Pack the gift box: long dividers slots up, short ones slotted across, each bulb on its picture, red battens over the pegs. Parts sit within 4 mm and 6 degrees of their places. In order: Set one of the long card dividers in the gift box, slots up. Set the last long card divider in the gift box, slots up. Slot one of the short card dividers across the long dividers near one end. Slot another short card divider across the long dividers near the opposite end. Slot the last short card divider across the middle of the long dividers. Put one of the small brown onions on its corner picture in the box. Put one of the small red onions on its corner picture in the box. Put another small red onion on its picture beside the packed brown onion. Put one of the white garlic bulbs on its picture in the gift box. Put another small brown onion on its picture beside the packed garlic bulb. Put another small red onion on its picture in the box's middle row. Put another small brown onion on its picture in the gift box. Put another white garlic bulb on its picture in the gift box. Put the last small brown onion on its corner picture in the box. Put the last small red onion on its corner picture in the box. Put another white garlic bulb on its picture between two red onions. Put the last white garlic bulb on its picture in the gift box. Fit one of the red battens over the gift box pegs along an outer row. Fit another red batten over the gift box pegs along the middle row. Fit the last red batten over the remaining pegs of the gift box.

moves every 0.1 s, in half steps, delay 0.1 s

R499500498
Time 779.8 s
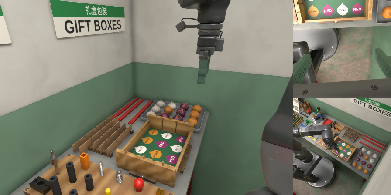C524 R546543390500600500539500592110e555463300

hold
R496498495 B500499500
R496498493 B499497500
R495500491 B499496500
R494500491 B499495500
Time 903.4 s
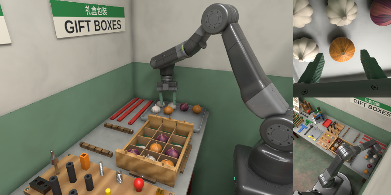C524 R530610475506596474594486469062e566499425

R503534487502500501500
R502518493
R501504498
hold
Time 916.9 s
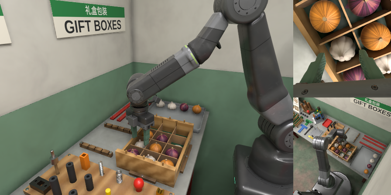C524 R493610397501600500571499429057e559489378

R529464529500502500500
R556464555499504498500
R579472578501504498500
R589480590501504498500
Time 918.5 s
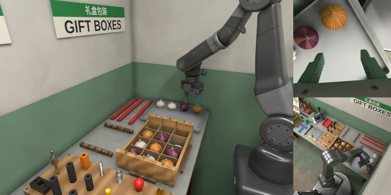C524 R563603467509600500560495420062e587481405

R552524552501502498500
R528516528501502498500
hold
hold
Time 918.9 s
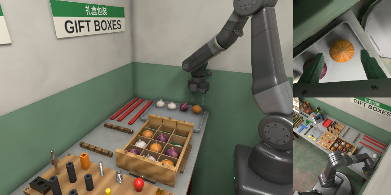C524 R572607476510599500558494419062e588484414

hold
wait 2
R499500498
R497500497
hold
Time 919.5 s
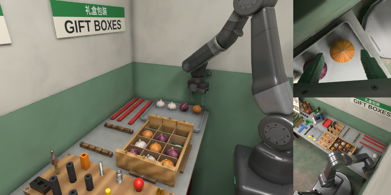C524 R572607476510599501558495419062e588484414

hold
hold
R501516498
R501536498
R504542499
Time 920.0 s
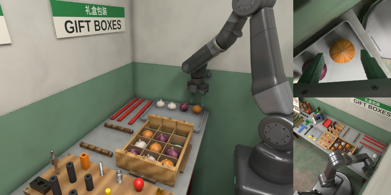C524 R572610476510599501558495419062e587484414

R506536498
R503520497
hold
hold
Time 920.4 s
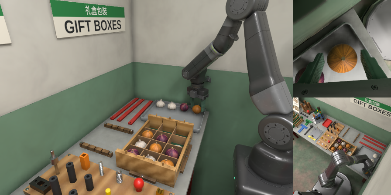C524 R572616476511599501558494419062e585487419

R499498498500500500495
hold
hold
R501498498500500500495
R501498498500500500495
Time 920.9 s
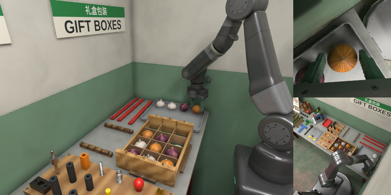C524 R572616476511599501558494419057e585487419

R501498498502500499495
R500498500502500499495
hold
R501498498500500500495
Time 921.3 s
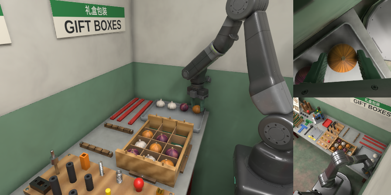C524 R572616476511599501558495419050e585487419

hold
hold
hold
R499472498
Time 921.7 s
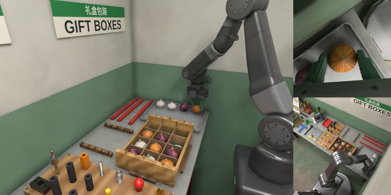C524 R572616476511599501558495419050e585487419

R497446497
R483438484503498497500
R462442469507496494500
R439446450510496491500
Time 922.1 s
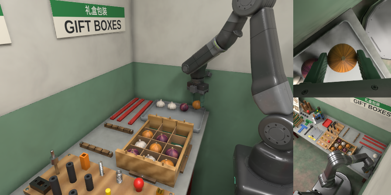C524 R571607475512599502559495419050e587484413

R423452438511494489500
R413460432513492488500
R411466433513494488500
R411472431513494488500
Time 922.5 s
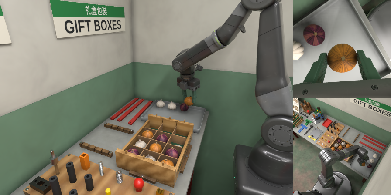C524 R555597463520597512562497422050e585480399

R411478431513494486500
R411482431515492486500
R411488431515492488500
R410496429513494488500
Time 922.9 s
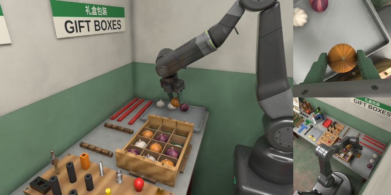C524 R534591448529593524566499425050e577481391

R411506431513494488500
R419522439513494488500
R432536448509494489500
R458548468507496494500
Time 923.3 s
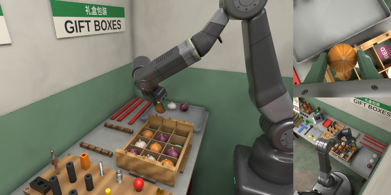C524 R515593433537586535569500428050e562488385

R484550486
R497530497
R500508500
R502500499
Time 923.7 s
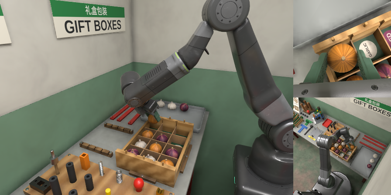C524 R508602428539584539571500429050e552494383

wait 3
R502498501
R504498501
R504498501
hold
